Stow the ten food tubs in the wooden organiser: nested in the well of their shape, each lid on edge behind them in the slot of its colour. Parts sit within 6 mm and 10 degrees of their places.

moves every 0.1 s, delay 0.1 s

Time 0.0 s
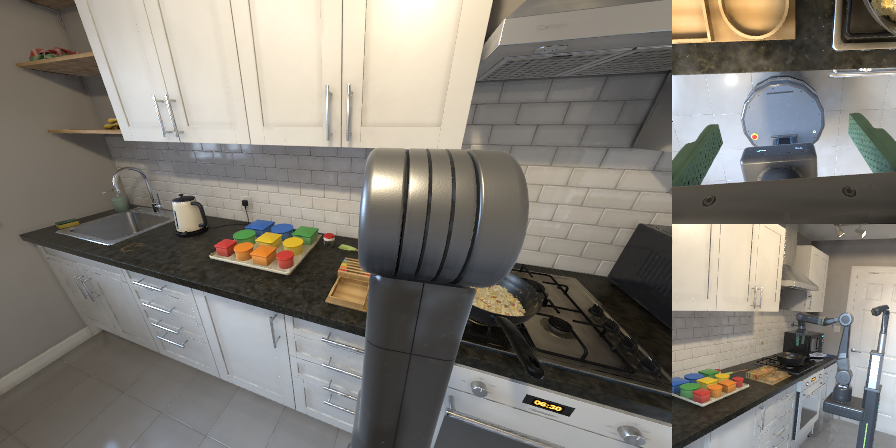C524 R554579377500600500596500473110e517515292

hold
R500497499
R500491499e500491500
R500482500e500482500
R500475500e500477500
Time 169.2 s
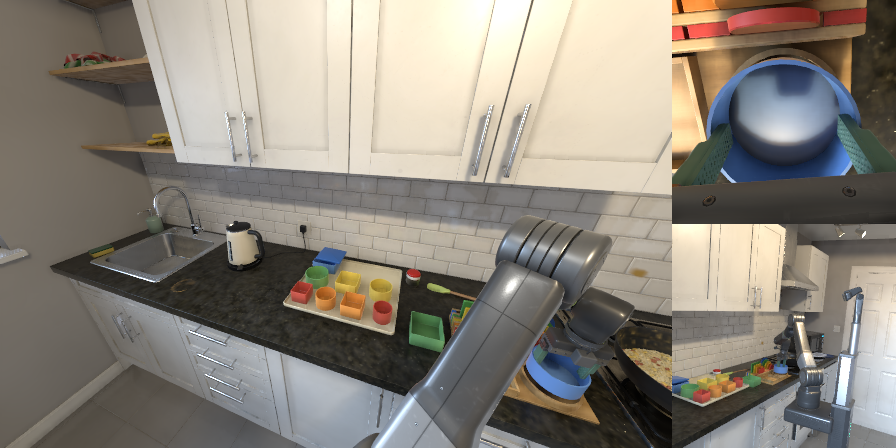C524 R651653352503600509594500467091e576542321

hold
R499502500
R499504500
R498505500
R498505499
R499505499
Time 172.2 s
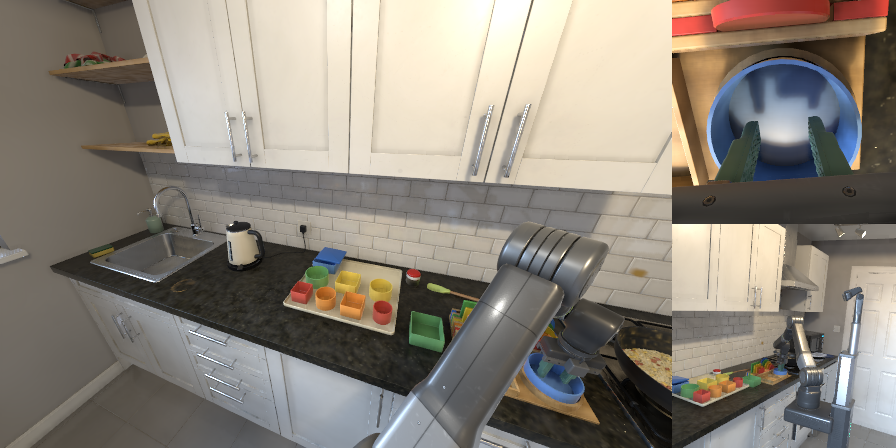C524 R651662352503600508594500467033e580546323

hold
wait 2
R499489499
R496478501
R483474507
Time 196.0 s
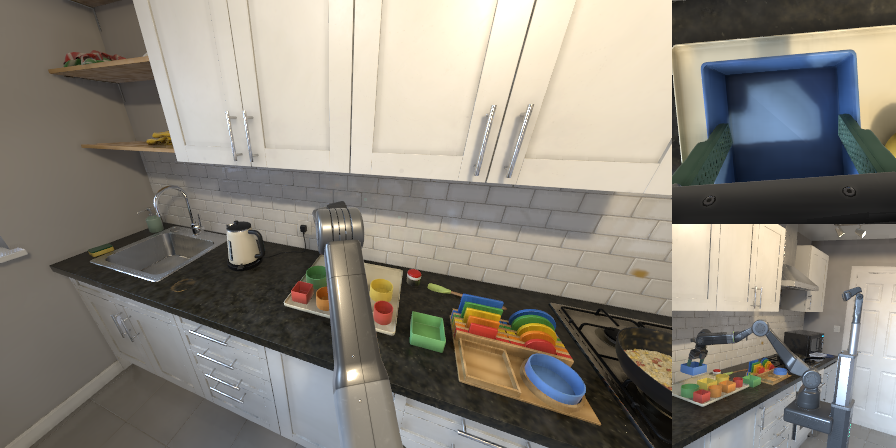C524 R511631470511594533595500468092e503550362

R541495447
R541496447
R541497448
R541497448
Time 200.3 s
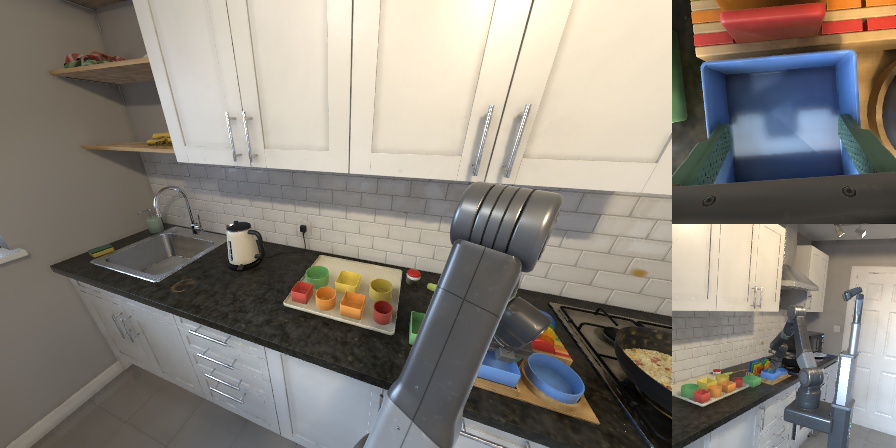C524 R614657365512594533594500467092e555529319

R499505500
R499505499
R499505499
R499505499
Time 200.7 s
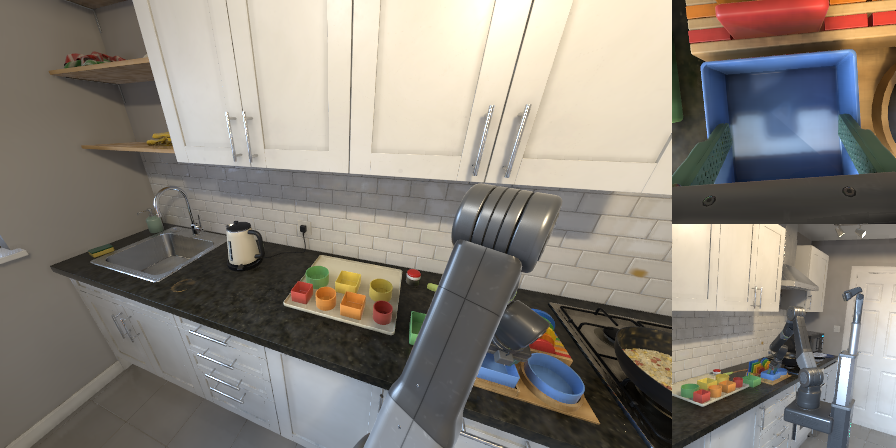C524 R614659365511594533594500467092e556530320

R499504500
R499504500
hold
R499500499
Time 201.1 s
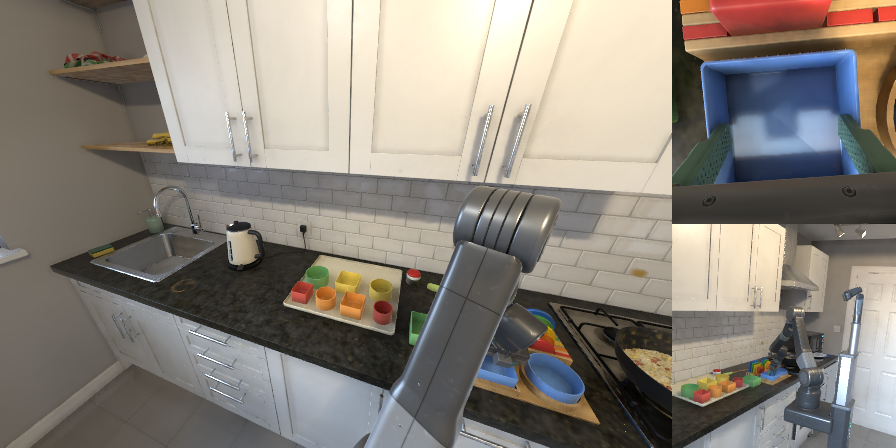C524 R614661365511594533594500467092e557531322

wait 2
R499499499500500500490
R499499500500500500490
R499499500500500500490
hold
R499499499500500500490
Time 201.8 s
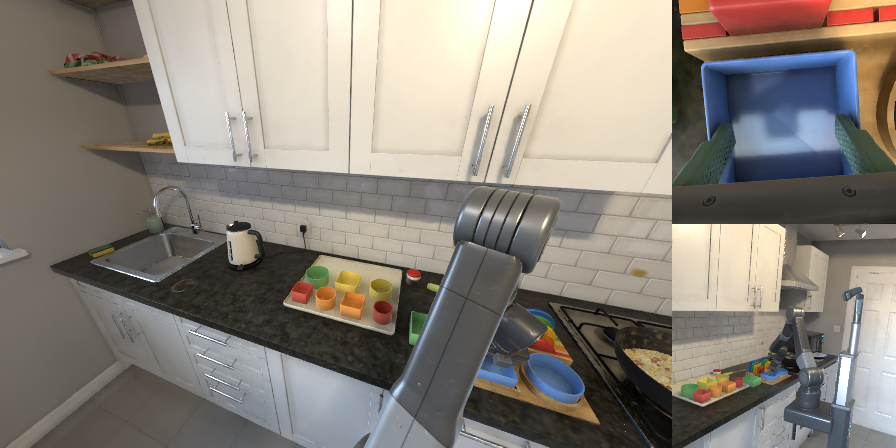C524 R614661365511594533594500467082e557531322

R499499499500500500484
hold
hold
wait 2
R499491499
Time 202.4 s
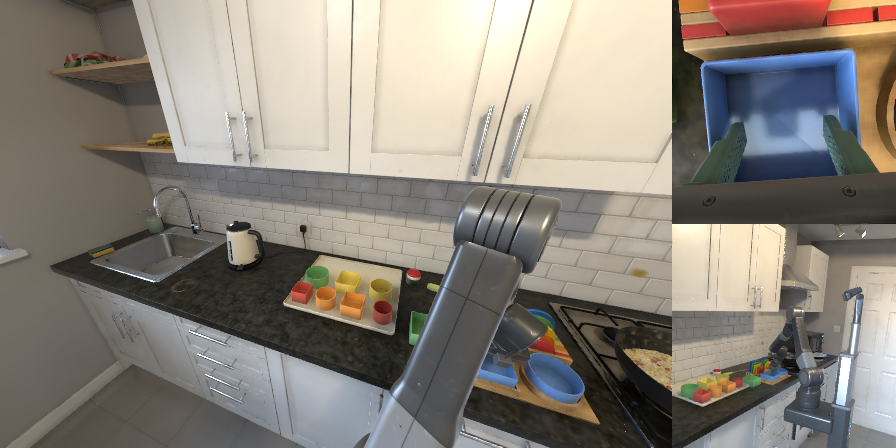C524 R614661365511594532594500467066e557531322

R497482501
R489476507498500501500
R479477515495500501500
R468482526492500502500
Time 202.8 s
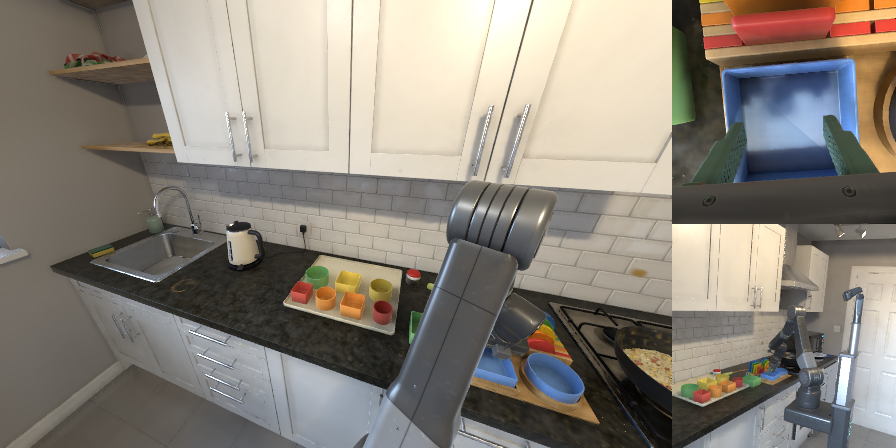C524 R611654368510595530594500467066e553528320

R460487534489499504500
R456488538488499505500
R456487537487500505500
R460487533488500504500
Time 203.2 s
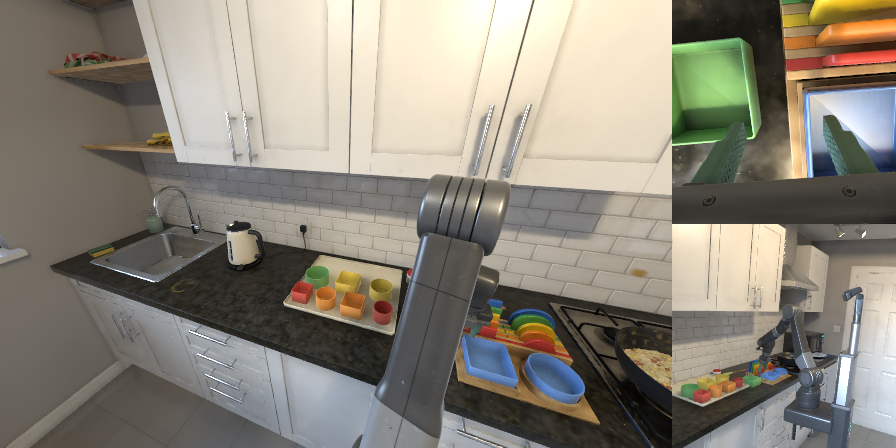C524 R595648382505599515595500468066e543527325

R465489528490500503500
R473494520493500503500
R480499514496499502500
R489501507
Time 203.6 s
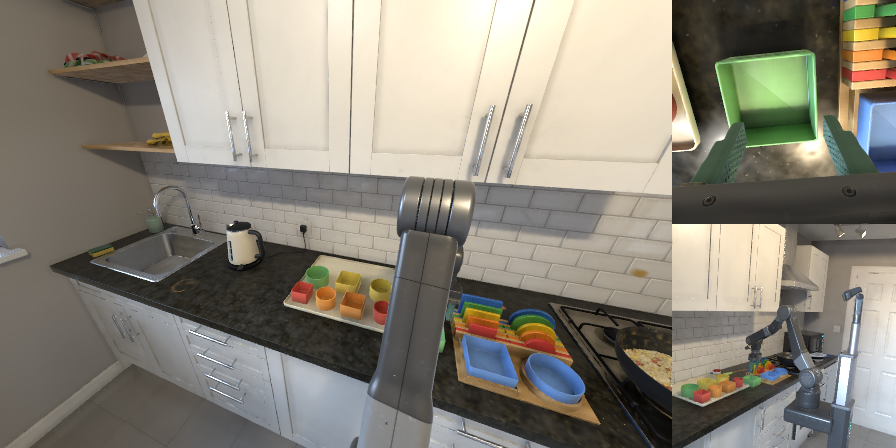C524 R582645393501600501595499468066e538529332

R496500502500500501500
hold
hold
R500500499500500500500
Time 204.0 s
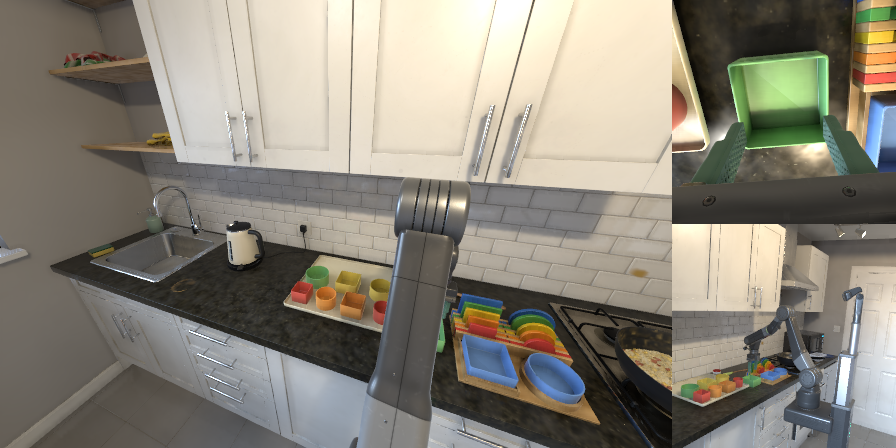C524 R580645394500600500595500468066e537530334

hold
R499506499
R498518499
R497528500500499500500
R498533500
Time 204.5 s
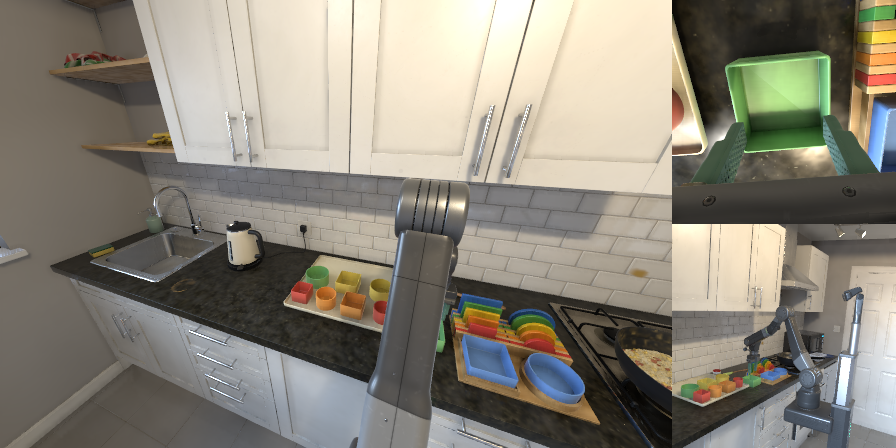C524 R580649394500600500595500468066e538531336

R499530499
R499525498
R499516499
R499507500
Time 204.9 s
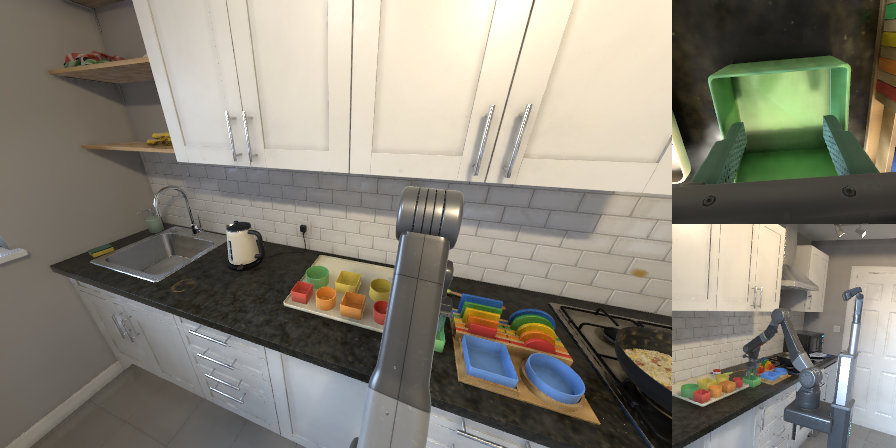C524 R579662394500600500595500469066e540536342

hold
hold
R500499499
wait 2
R500499499
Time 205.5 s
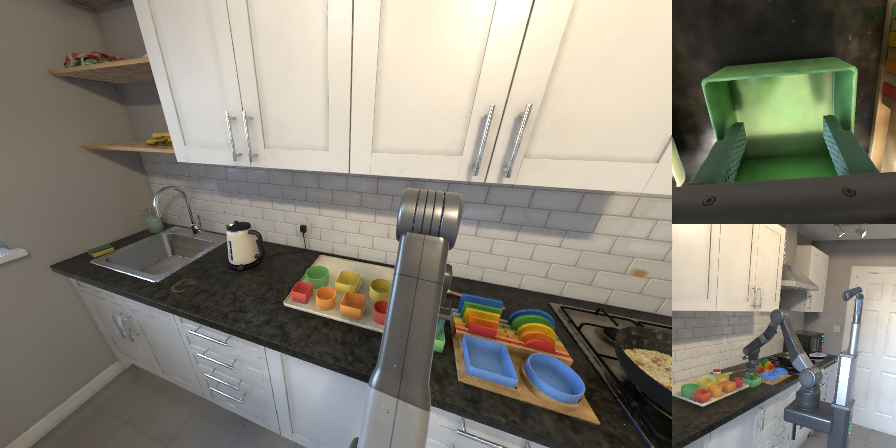C524 R579663394500600500595500469066e541537344

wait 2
R500500499
hold
R500499499500500500517
hold
R499499499
hold
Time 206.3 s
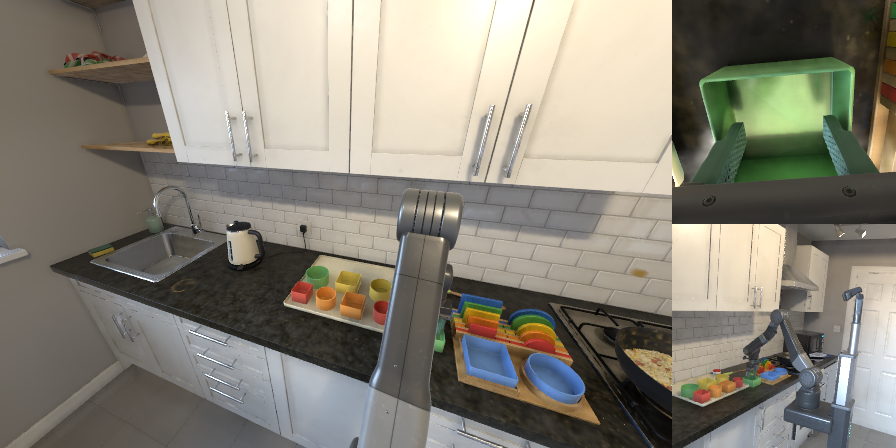C524 R580663394500600500595500469076e541537344

hold
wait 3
R500490499
R500478497
R503467490
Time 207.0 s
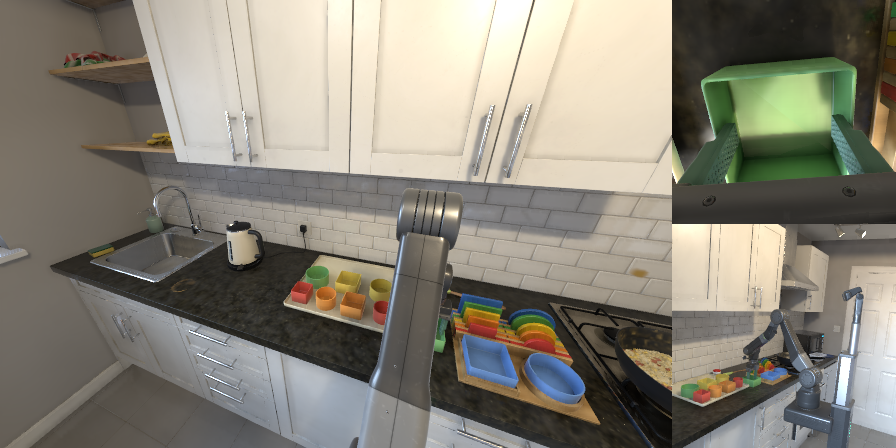C524 R579662394500600500595500469080e540536343

R508462480
R518462466
R529466455500501500500
R539473451
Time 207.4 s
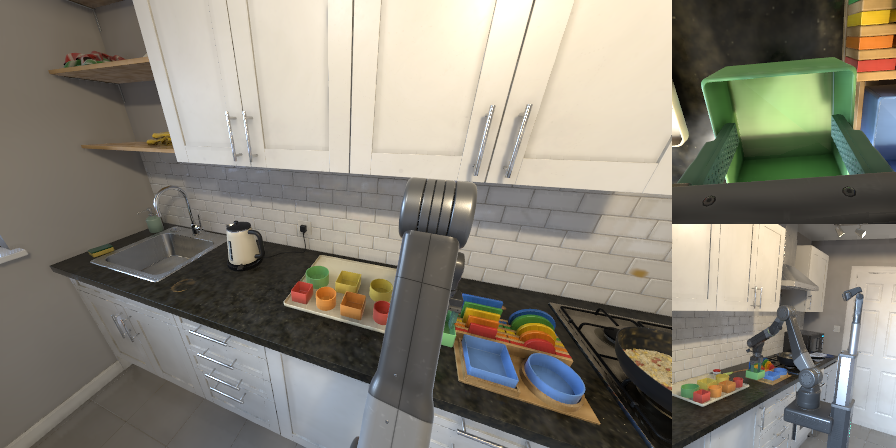C524 R584647386500600500595500469080e539529331

R546481453
R550492464499501500500
R550502475
R539512488
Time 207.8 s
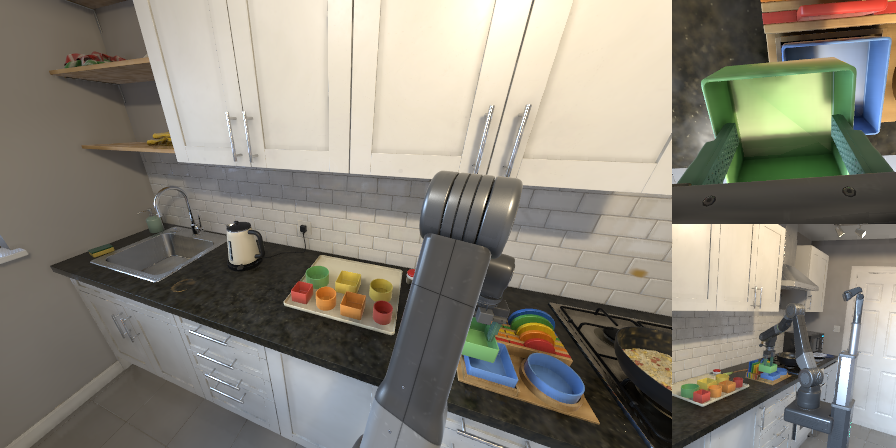C524 R602639368500600501595501467080e544525320

R524517496500500499500
R511512500
hold
hold
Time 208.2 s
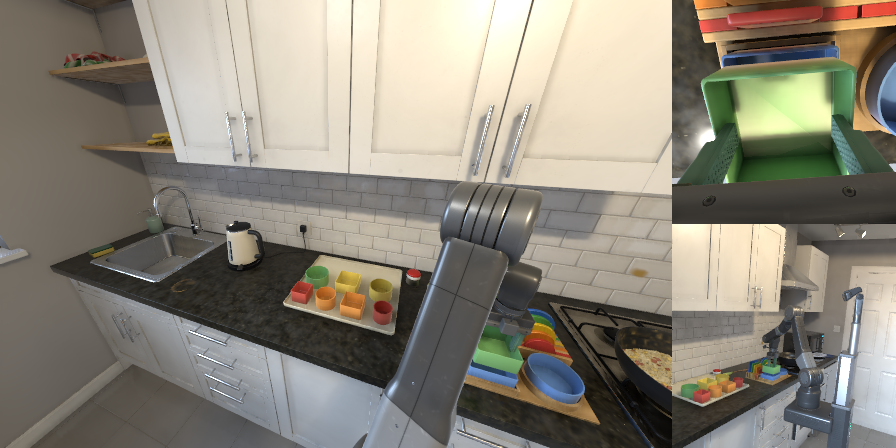C524 R614645365500600500594500467080e552530323

R498499500
hold
hold
R498499499
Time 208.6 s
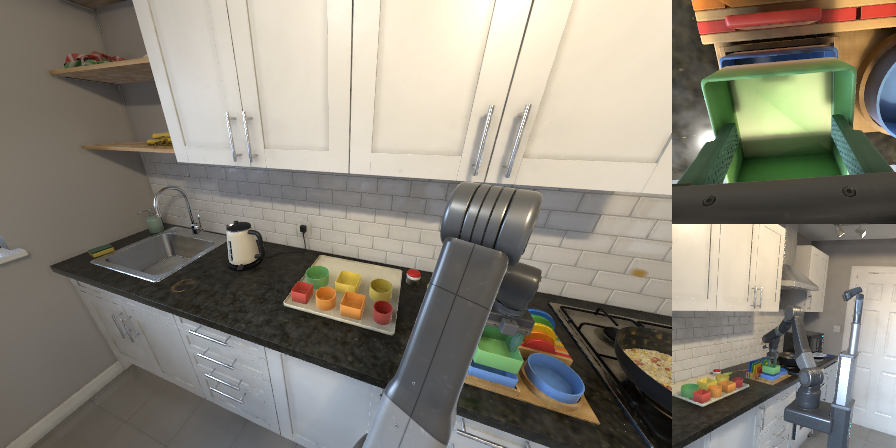C524 R614645365500600500594500467080e553530323

R497499500
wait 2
R499499499
hold
R499502499
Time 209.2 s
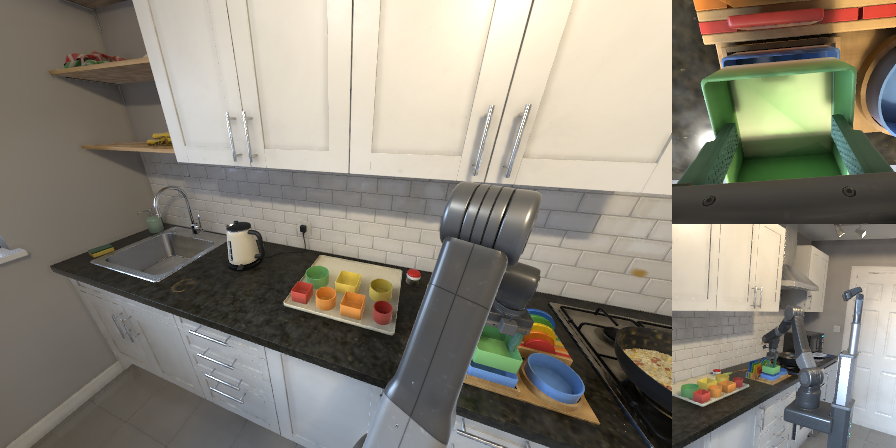C524 R614645365500600500594500467080e552530323

R499508499
R499512499
R499513500
R499516500
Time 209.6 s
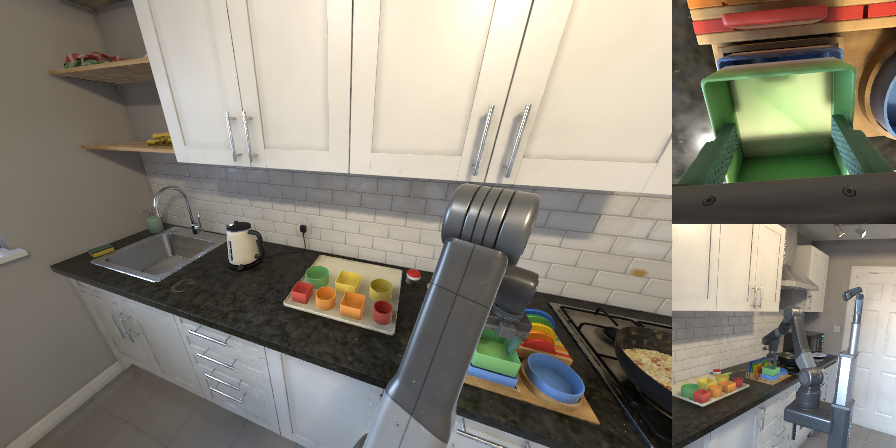C524 R614649365500600500594500467080e554531325

R499521499
R499522499
R499520499
R499514499
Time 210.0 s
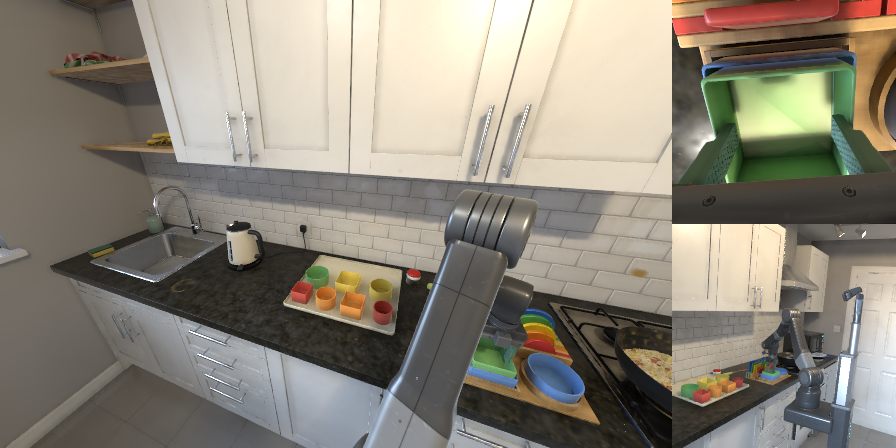C524 R614658365500600500594500467080e557534328

hold
hold
hold
R499499500500500500490
R499499500500500500490
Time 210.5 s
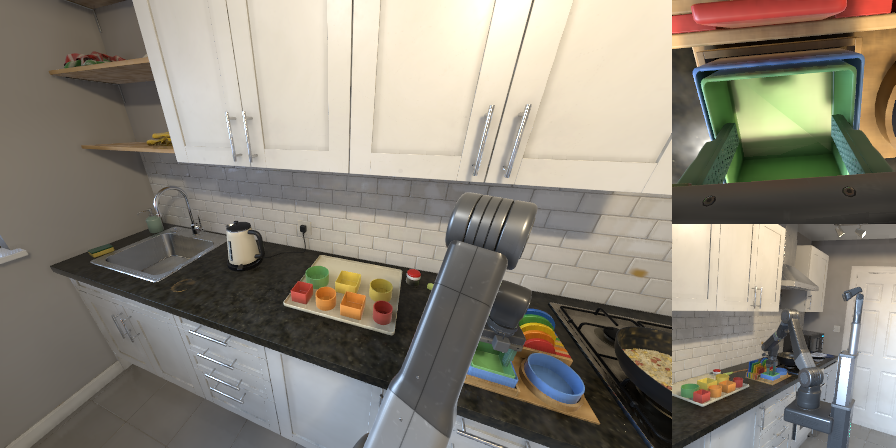C524 R614660365500600500594500467080e559536330

R499499500500500500490
R499499499500500500484
hold
hold
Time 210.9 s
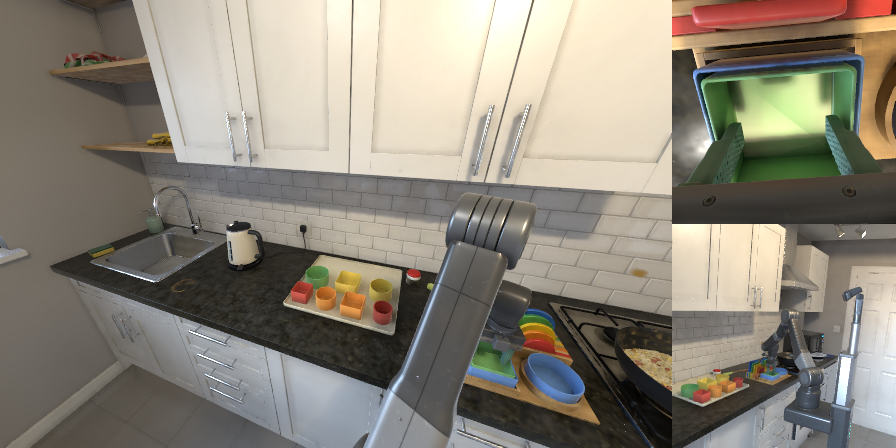C524 R614660365500600500594500467070e559536330

hold
hold
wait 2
R499490499
R497480501
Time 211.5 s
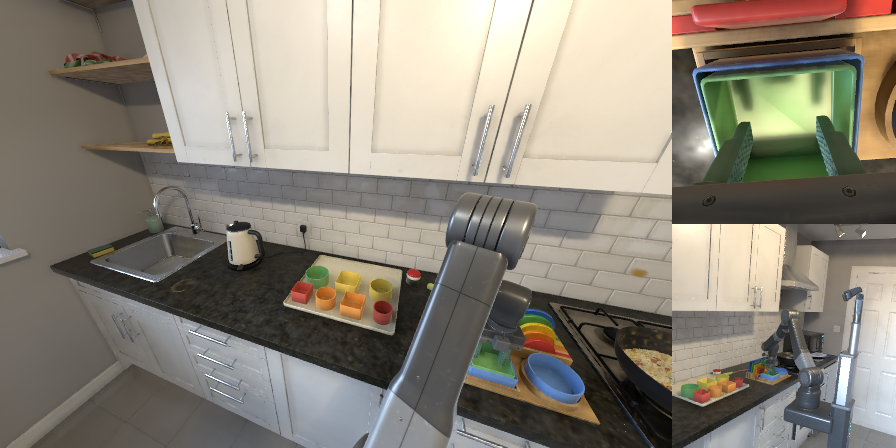C524 R614660365500600500594500467055e559536330

R488476509
R476478519
R464483530
R455488538
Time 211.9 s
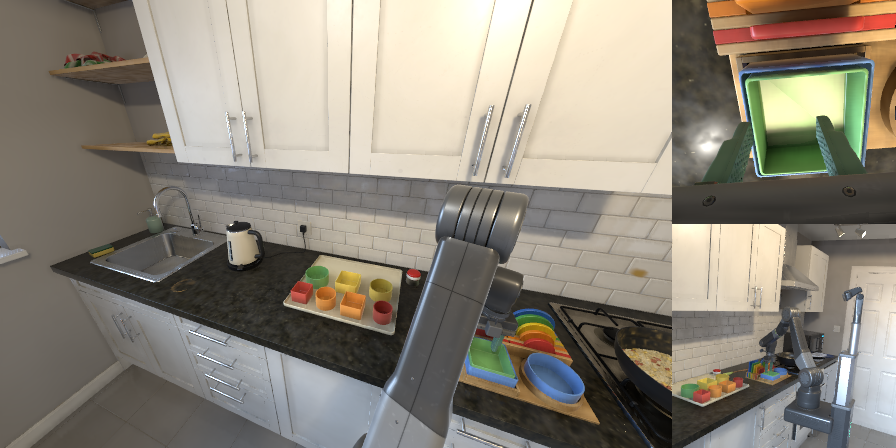C524 R607651371500600500594500467055e553532328

R451491541
R451492542
R451492542
R451492542
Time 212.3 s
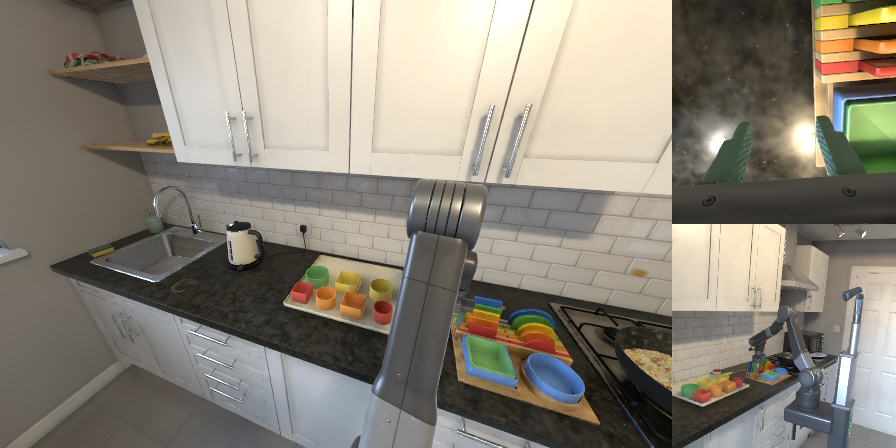C524 R587647388500600500594499467055e542530332

R451492541
R450493541
R451493541
R451493541
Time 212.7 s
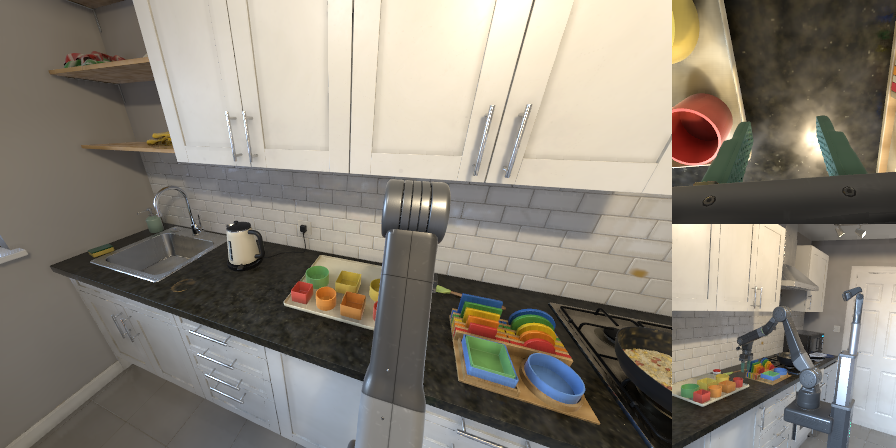C524 R566644406501600500594499467055e532532339

R451492541
R451492541
R451492541
R451492541
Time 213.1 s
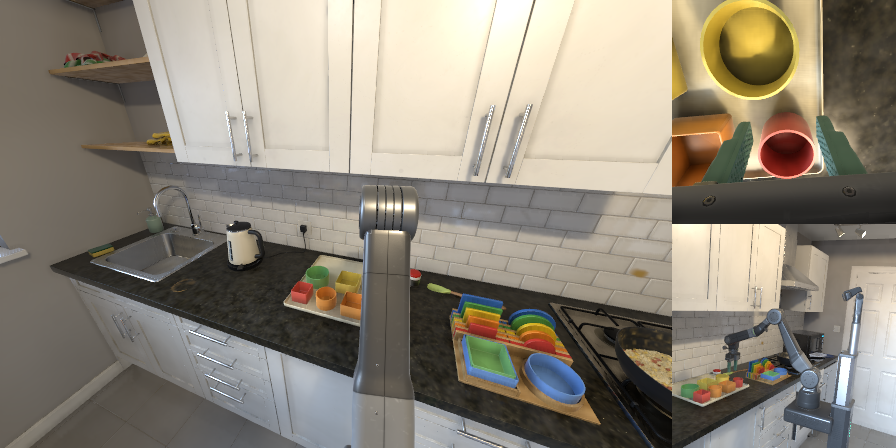C524 R546641424501600499594499467055e523536346

R451492541
R453492540
R457494537
R462496532
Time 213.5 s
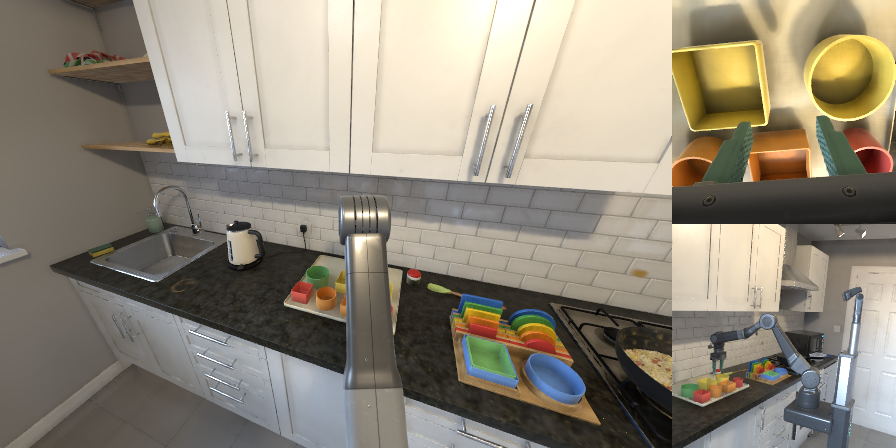C524 R525638442501600499594499467055e514543356

R471500524
R480503516
R490503508
hold
